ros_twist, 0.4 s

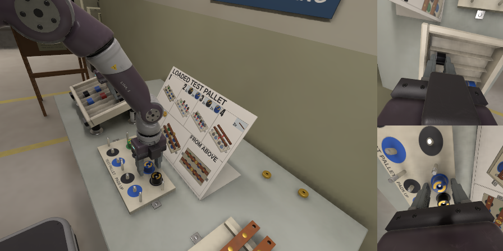R 536 -278 33, 0 0 -100, 100 0 0, 52. L 572 69 129, 27 -21 -94, -96 -1 -27, 23. Base. Camera 343 -669 514, 54 62 -57, 80 -59 11

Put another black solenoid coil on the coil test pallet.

right_twist: {linear: {x: -0.002, y: 0.005, z: 0.069}, angular: {x: 0.02, y: 0.01, z: 0.00}}
right_gripper: {position: 0.052}
left_twist: {linear: {x: -0.009, y: -0.001, z: 0.054}, angular: {x: -0.03, y: 0.04, z: 0.04}}
left_gripper: {position: 0.000}
cmd_vel: {linear: {x: 0.000, y: 0.000}, angular: {z: 0.000}}
